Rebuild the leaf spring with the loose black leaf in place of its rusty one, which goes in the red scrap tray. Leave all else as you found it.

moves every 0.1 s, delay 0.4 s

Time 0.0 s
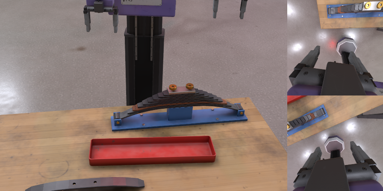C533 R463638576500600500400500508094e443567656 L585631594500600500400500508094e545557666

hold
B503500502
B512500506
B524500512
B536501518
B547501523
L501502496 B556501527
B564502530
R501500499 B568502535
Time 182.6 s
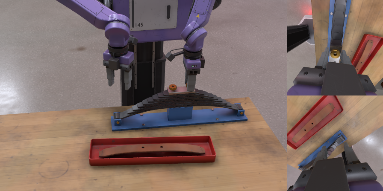C533 R481669525500600501408500539054e413579561 L547684550500600501517501401039e571561591

hold
hold
L500500500
L500500500500501500461
hold
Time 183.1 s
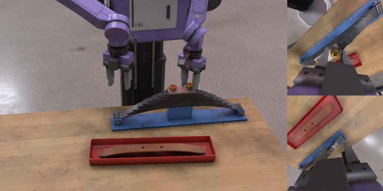C533 R481669525500600501408500539054e413579561 L546684550500600500576500435039e562560594

hold
L500500500500500500500
L500500500500513500500
L500500500500535500500
L500500501500558500500
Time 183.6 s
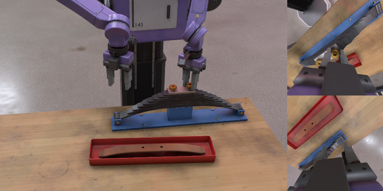C533 R481669525500600501408500539054e413579561 L547684549500600500575500434027e562560594

L500500501500570500500
L499500501500574500500e537507489
L499500501500575500500
L499500501500575500500
L499500501501575501500e542515488
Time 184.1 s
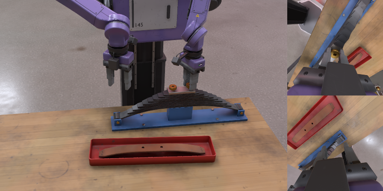C533 R481669525500600501408500539054e413579561 L547684549500600500543500410027e565560593

L499500501501575500500
L499500501501575500500e545522488
L499500502501575500500
L500500502501575500500
L500501502501575500500e538528491
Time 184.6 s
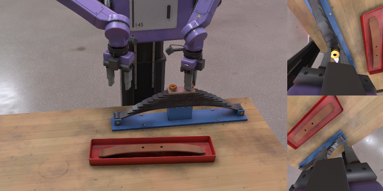C533 R481669525500600501408500539054e413579561 L547684549500600500441500419027e580563589

L500501502501575500500
L500501502501575500500e534531492
L500501502501575500500
L500501502501575500500e527530493
L500501502501575500500
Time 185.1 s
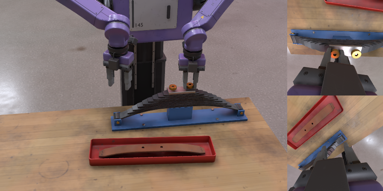C533 R481669525500600501408500539054e413579561 L547684549500600500401500513027e597572585

L501501502501575500500e521529495
L501501501501575500500
L501501501501575500500e517528497
L501501501500575500500
L501501501500575500500e513527498
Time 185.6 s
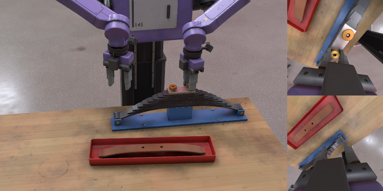C533 R481669525500600501408500539054e413579561 L546684549500600500465500594027e609584582

L501501501500575500500
L501501501500575500500e511524499
L501501501500575500500e509523499
L500501500500575500500e509524499
L500501500500575500500
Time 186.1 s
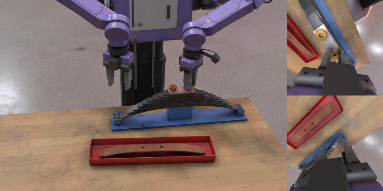C533 R481669525500600501408500539054e413579561 L546685549500600500565500576027e616595581

L500501500500575500500e506521499
L500501500500575500500
L500501500500575500500e506522500
L500501500500575500500
L500501501500562500500
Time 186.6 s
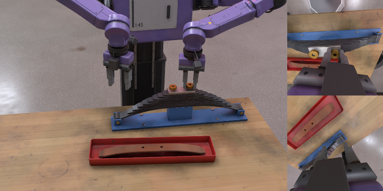C533 R481669525500600501408500539054e413579561 L547685549500600500598500478027e620604581

L500501501500539500500
hold
hold
hold
hold
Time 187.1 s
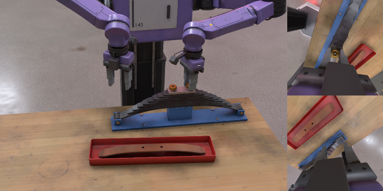C533 R481669525500600501408500539054e413579561 L547685549500600500534500406027e622612581

L499501501500500500512
hold
hold
L500499500
L500499500500486500500e500499500
L500499500500463500500
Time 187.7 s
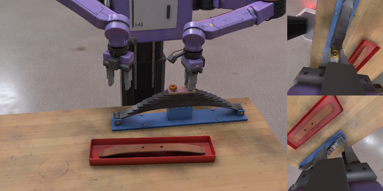C533 R481669525500600501408500539054e413579561 L547685549500600500525500403038e622613581

L500499500500440500500e497486500
L500499500500427500500
L500499500500423500500e495481500
L500500500500422500500
L500500500500422500500e494481500
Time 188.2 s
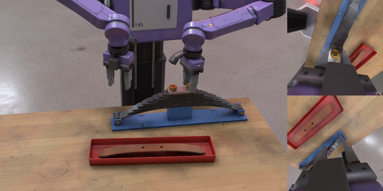C533 R481669525500600501408500539054e413579561 L547685550500600500546500411039e622612581

L501500500500422499500
L500500500500422499500e491479500
L500500500500422499500
L500500500500422500500e490478501
L500499500500422500500
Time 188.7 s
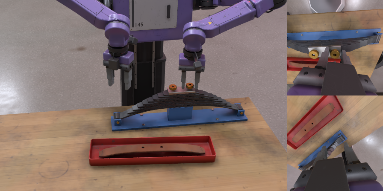C533 R481669525500600501408500539054e413579561 L547685549500600500600500500039e620604581

L500499501500422500500e488476502
L500500500500422499500
L500500500500422499500e483475502
L500500500500422500500
L500499500500422500500e480473505
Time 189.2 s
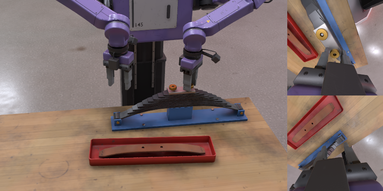C533 R481669525500600501408500539054e413579561 L547685549500600500543500590039e616595581

L501500500500422500500
L500500500500422500500e474472505
L500500500500422500500
L500499500500422500500e469473507
L500499500500422499500
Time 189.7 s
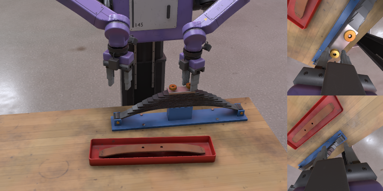C533 R481669525500600501408500539054e413579561 L547685550500600500438500578039e609584582

L500499500500422499500e463475509
L500500500500422500500
L500500500500422500500
L500500500500422500500e459481511
L500499500500422500500
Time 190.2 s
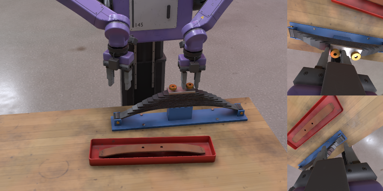C533 R481669525500600501408500539054e413579561 L547685550500600501403500478039e596572585

L500499500499422500500e461488511
L501500500499436499500
L500500500500459499500
L500500500
hold
